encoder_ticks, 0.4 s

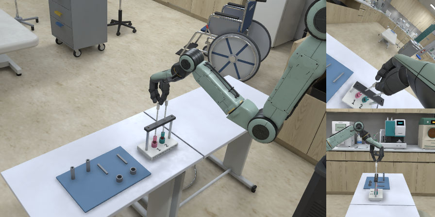R joints -11 5 116 -8 -84 12, 581 82 1007, 0 0 -100, 100 -6 0, 3, tips 19 45 149, 31 69 150, 8 66 150, -14 48 80. Torso joints 786. Camera -179 942 1742, 54 -63 -56, -71 -69 9
1928,2100,3365,1952,1091,2184,3,19,45,149,31,69,150,8,66,150,-14,48,80,786

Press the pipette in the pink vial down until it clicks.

1928,2092,3344,1952,1118,2188,0,20,52,148,31,64,150,8,62,150,-14,48,79,786
